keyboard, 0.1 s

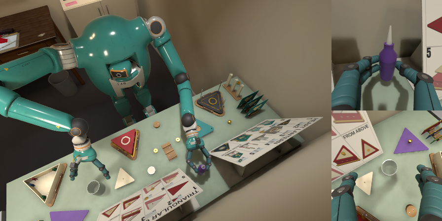R -357 736 140, -1 82 -58, -100 0 3, 126, tips 0 -75 145, 12 74 146, -12 74 146. L 129 797 182, 21 22 -95, -98 -1 -22, 31, tips 0 26 145, 12 -22 147, -12 -22 147. Base. Camera 886, -4 85 53, 100 5 0

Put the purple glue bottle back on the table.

L> d1 f8 s4 x15
